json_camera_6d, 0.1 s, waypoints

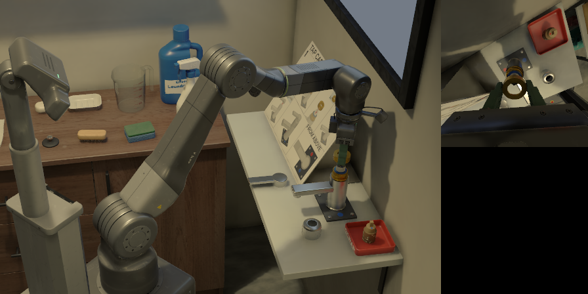R 333 21 1904, -1 81 59, -21 58 -79, 45. Base. Camera 2183, 1 -81 -59
{"arm": {"position": [0.333, 0.021, 1.904], "rotation": [0.978, 0.130, -0.162, -0.208, 0.579, -0.789], "gripper": 0.045}, "base": [0.000, 0.000, 0.000]}

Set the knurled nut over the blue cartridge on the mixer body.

{"arm": {"position": [0.333, 0.040, 1.918], "rotation": [0.977, 0.134, -0.166, -0.213, 0.578, -0.788], "gripper": 0.035}, "base": [0.000, 0.000, 0.000]}
